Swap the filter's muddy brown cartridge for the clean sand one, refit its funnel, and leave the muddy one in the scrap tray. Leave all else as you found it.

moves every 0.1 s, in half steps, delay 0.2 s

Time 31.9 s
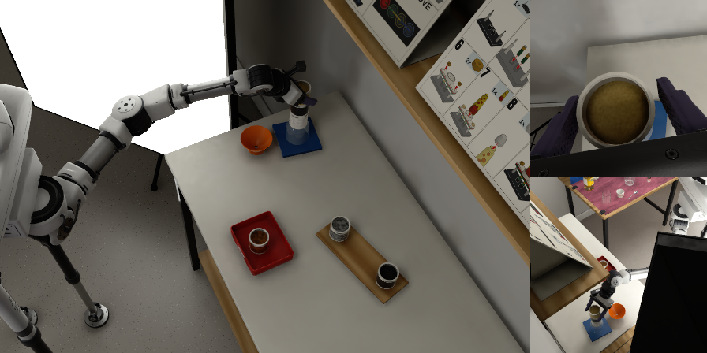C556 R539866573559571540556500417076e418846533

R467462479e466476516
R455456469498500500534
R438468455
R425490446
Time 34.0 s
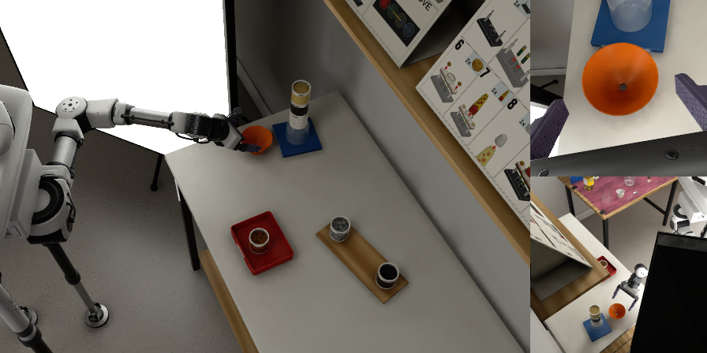C556 R495893554556572540558500419110e374861546

R525534517
R536546524
R538548526
R534544523
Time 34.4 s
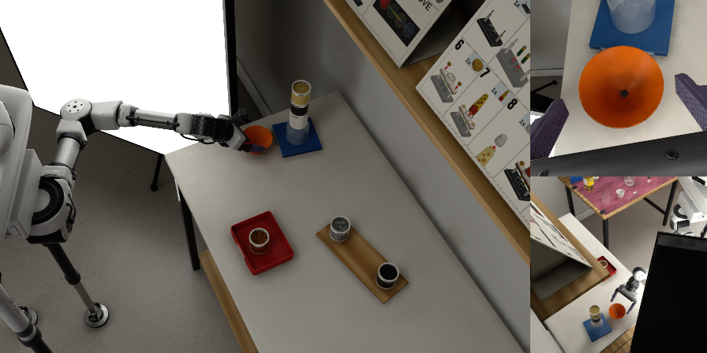C556 R500900558556572540558500419110e378865545

R523530517
R514520511
R507510505
hold
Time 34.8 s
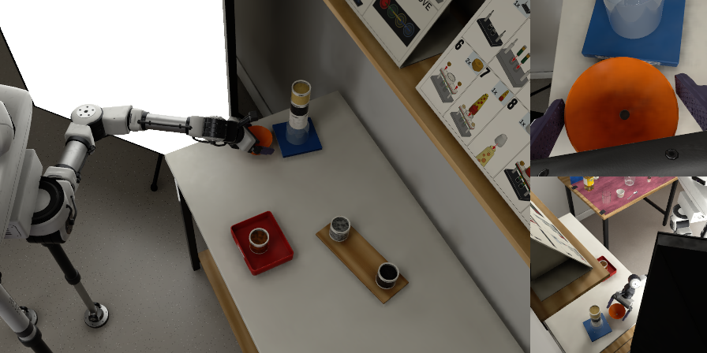C556 R506907562556572540558500419110e383868544

hold
R500500500500500500482
R500500500
hold
hold
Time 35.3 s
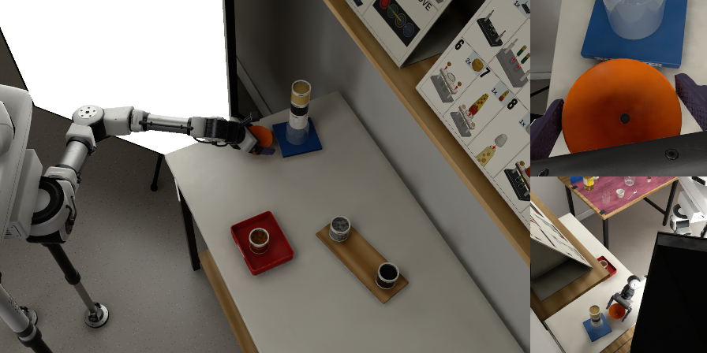C556 R506908562556572540558500419109e384868544

hold
hold
R500486500500500500490
R500470500500500500490
R500444500500500500490e499464504
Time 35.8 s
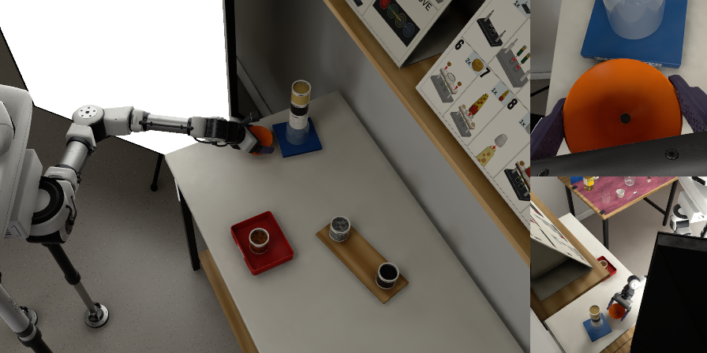C556 R506908562556572540558500419098e384868544

R502422502e503448505
R504404503
R507400504500502500500
R511396504
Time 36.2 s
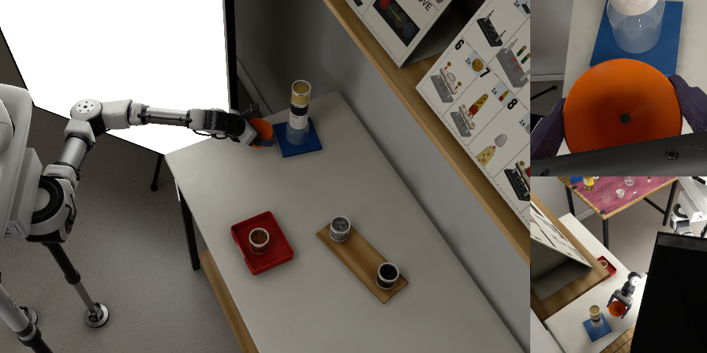C556 R506894562556572540558500419098e384858545

R515396505
R519398506
R525400509e531446490
R532402513e538444485
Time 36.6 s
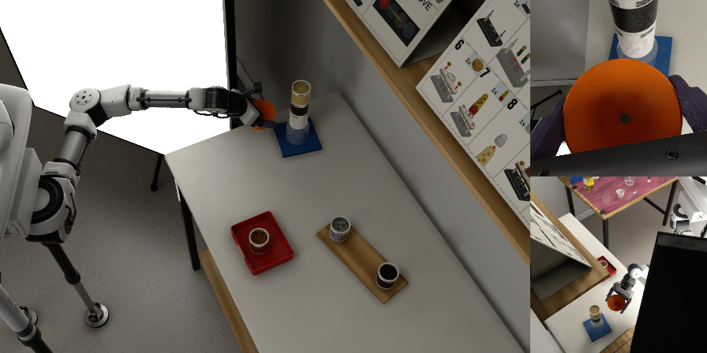C556 R509871563556572540558500418098e389847544

R540406514e551444480
R550410516500502500500
R556416517
R565430521
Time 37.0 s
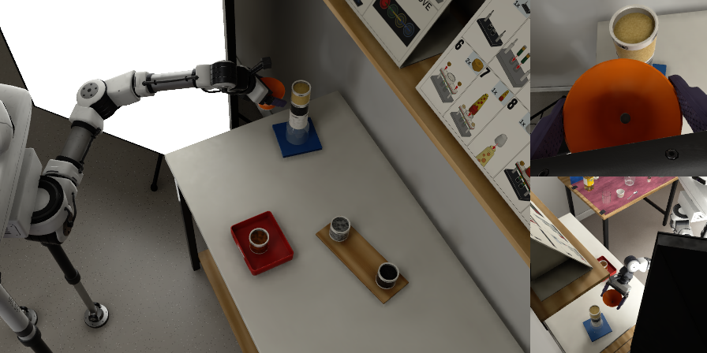C556 R516850565556573539557500418098e400836540

R571450522502500498500
R573482525
R565512523
R542526514
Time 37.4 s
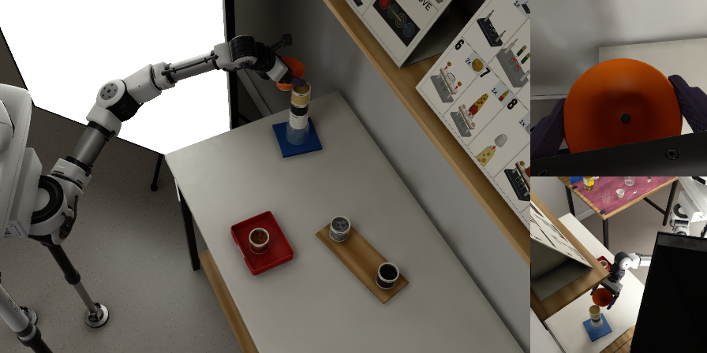C556 R531837570557573538556500417098e418830530

R519528508
R505518505
hold
hold
